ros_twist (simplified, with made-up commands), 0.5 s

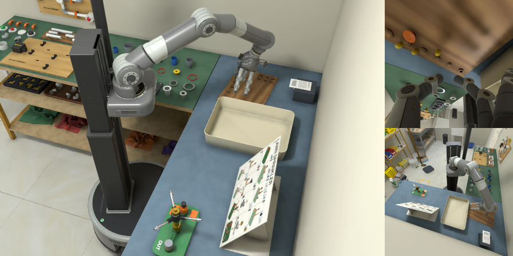R 589 305 116, -40 9 -91, 1 -100 -10, 24, tips 0 -25 176, 30 123 159, 0 22 178, -30 123 159. Base. Camera 337 -1371 1413, 0 70 -71, 100 -1 0

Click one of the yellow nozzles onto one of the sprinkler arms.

twist: {linear: {x: 0.025, y: 0.085, z: -0.083}, angular: {x: -0.23, y: 0.17, z: -0.55}}
gripper: {position: 0.024}
thumb: {thumb_x: 0.000, thumb_y: 0.000, thumb_z: 0.000}
index: {index_x: 0.000, index_y: 0.000, index_z: 0.000}
middle: {middle_x: 0.000, middle_y: 0.000, middle_z: 0.000}
ring: {ring_x: 0.000, ring_y: 0.000, ring_z: 0.000}
cmd_vel: {linear: {x: 0.000, y: 0.000}, angular: {z: 0.000}}
